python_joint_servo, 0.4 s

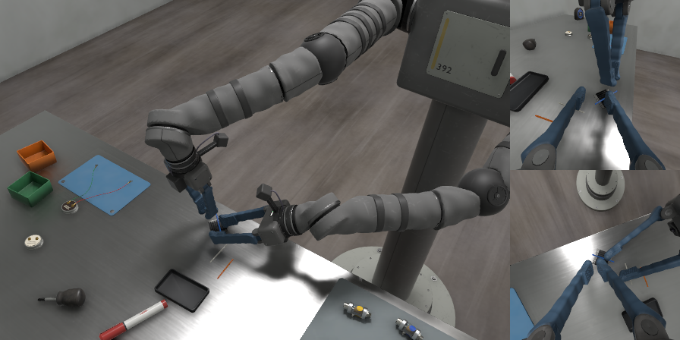R joints 93 -7 117 45 34 107 120, 639 -340 46, -21 14 -97, 15 98 11, 8. L joints 53 -11 -55 49 -119 42 -58, 651 -288 27, 31 -83 -47, -95 -30 -8, 40. Camera 1158 165 826, -60 -43 -67, -60 80 2
right.servo_j([1.621, -0.128, 2.047, 0.779, 0.593, 1.874, 2.094])
right.gripper.move(0.008)
left.servo_j([0.918, -0.186, -0.963, 0.847, -2.077, 0.736, -1.010])
left.gripper.move(0.040)

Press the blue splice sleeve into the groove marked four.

right.servo_j([1.577, -0.142, 1.945, 0.751, 0.675, 1.952, 2.533])
right.gripper.move(0.036)
left.servo_j([0.917, -0.188, -0.964, 0.841, -2.078, 0.734, -1.013])
